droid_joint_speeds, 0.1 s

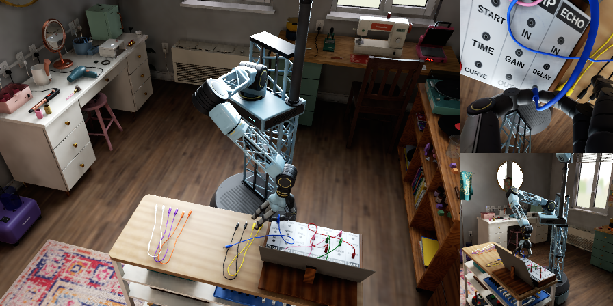R joints -25 71 52 108 97 -52 -26, 335 550 75, 6 -2 -100, 88 -47 6, 5, tips 0 -16 157, 30 107 170, 0 12 159, -30 107 170. Torso joints 612. Base. Camera 1189 1318 1410, -46 -62 -63, -80 60 0

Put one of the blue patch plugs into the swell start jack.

[0.03, -0.07, 0.05, 0.04, 0.06, -0.03, -0.03, 1.00, 0.000, 0.000, 0.000, 0.000, -0.024, 0.014, 0.000, 0.000, 0.000, 0.000, -0.010, 0.001, 0.000, 0.000, 0.000, 0.00]
